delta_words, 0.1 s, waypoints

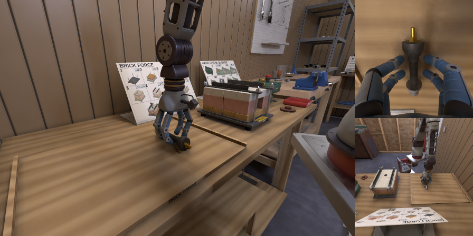R -14 230 479, -3 100 3, -75 0 -66, 39, tips 18 -27 147, 18 28 147, -18 28 147, -18 -28 146. Base. Camera 1096, 0 34 94, 100 1 0

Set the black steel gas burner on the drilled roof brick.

R down 6 cw 1 close 20t500507498i500490497m500490497r500510497
